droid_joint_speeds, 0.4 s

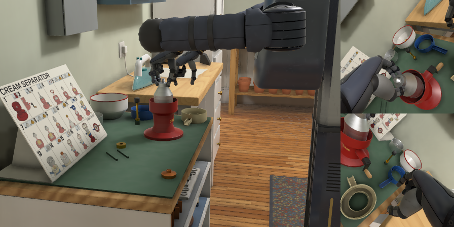R joints 49 100 -69 119 88 -33 -3, 426 -411 159, 0 0 -100, 92 39 0, 36, tips 15 12 124, 15 82 125, 7 44 75, -10 40 65, -22 39 59. L joints 86 -2 -92 99 48 -84 82, 463 -163 206, 3 2 -100, -93 37 -2, 25, tips 15 -27 124, 24 -68 125, 6 -67 125, -10 -43 56, -22 -42 51. Torso joints 712. Base. Camera 156 1319 517, 18 -95 -27, -98 -19 0

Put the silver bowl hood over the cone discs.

[0.00, 0.00, 0.00, 0.00, 0.00, 0.00, 0.00, 0.63, 0.000, 0.000, 0.000, 0.000, 0.000, 0.000, 0.000, 0.000, 0.000, 0.000, 0.000, 0.000, 0.000, 0.000, 0.000, 0.00, 0.00, 0.00, 0.00, 0.00, 0.00, 0.00, 0.65, -0.005, 0.039, 0.008, 0.003, -0.027, 0.003, 0.000, -0.026, 0.005, 0.000, 0.000, 0.000, 0.000, 0.000, 0.000, 0.000, 0.000, 0.000, 0.000]
